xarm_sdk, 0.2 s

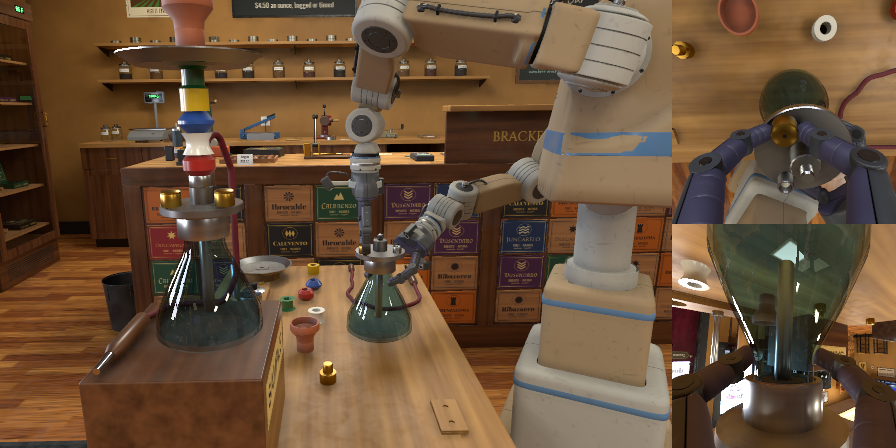R 403 140 121, 31 83 -46, -94 35 0, 49, tips 0 -32 146, 0 33 147. L 424 178 198, 1 0 -100, 51 -86 0, 19, tips 0 19 146, 0 -17 146. Base. Camera -4 1048 462, 48 -85 -22, -87 -49 -1
right.set_servo_cartesian([403.4, 140.1, 121.1, 180.0, 62.3, -110.3])
right.set_gripper_position(327)
right.move_thumb(0.0, -32.5, 145.6)
right.move_index(0.0, 32.7, 146.7)
left.set_servo_cartesian([423.6, 178.1, 198.0, 179.7, -0.3, 30.8])
left.set_gripper_position(130)
left.move_thumb(0.0, 18.8, 145.6)
left.move_index(0.0, -17.2, 146.2)
base.move(0.0, 0.0, 0.0)

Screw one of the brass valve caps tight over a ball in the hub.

right.set_servo_cartesian([402.7, 139.9, 120.7, 180.0, 62.3, -110.1])
right.set_gripper_position(227)
right.move_thumb(0.0, -8.7, 138.1)
right.move_index(0.0, -2.1, 135.3)
left.set_servo_cartesian([422.9, 177.7, 198.0, 179.7, -0.3, 30.6])
left.set_gripper_position(163)
left.move_thumb(0.0, 20.9, 145.3)
left.move_index(0.0, -20.2, 146.2)
base.move(-0.1, 0.1, 0.0)
